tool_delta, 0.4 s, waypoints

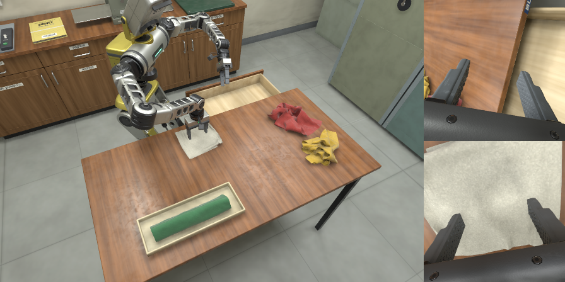R -66 994 894, 0 100 0, -87 0 -49, 80. L 76 906 1191, 6 68 -73, -30 71 64, 61. Base. Camera 1845, 0 76 65, 100 -1 0

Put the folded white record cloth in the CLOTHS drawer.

R496500530500500499500 L500500500500500500500 B500500500
